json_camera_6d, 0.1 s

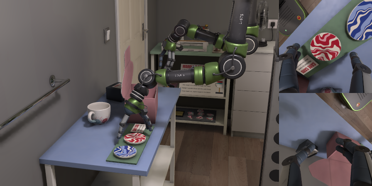R 136 -152 1943, -26 95 18, 45 28 -85, 54, tips 0 -36 146, 12 35 146, -12 35 146. L -21 165 1505, 2 94 33, -85 19 -49, 126, tips 0 75 145, 12 -74 147, -12 -74 147. Base. Camera 702, -2 -94 -33
{"right": {"position": [0.136, -0.152, 1.943], "rotation": [0.855, 0.136, 0.501, 0.451, 0.284, -0.846], "gripper": 0.054, "thumb": [0.000, -0.036, 0.146], "index": [0.012, 0.035, 0.146], "middle": [-0.012, 0.035, 0.146]}, "left": {"position": [-0.021, 0.165, 1.505], "rotation": [0.520, 0.277, -0.808, -0.854, 0.186, -0.486], "gripper": 0.126, "thumb": [0.000, 0.075, 0.145], "index": [0.012, -0.074, 0.147], "middle": [-0.012, -0.074, 0.147]}, "base": [0.000, 0.000, 0.000]}

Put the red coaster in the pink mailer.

{"right": {"position": [0.136, -0.152, 1.944], "rotation": [0.855, 0.136, 0.501, 0.451, 0.284, -0.846], "gripper": 0.054, "thumb": [0.000, -0.036, 0.145], "index": [0.012, 0.035, 0.146], "middle": [-0.012, 0.035, 0.146]}, "left": {"position": [-0.021, 0.180, 1.510], "rotation": [0.520, 0.269, -0.811, -0.854, 0.182, -0.487], "gripper": 0.113, "thumb": [0.000, 0.063, 0.145], "index": [0.012, -0.062, 0.147], "middle": [-0.012, -0.062, 0.147]}, "base": [0.000, 0.000, 0.000]}
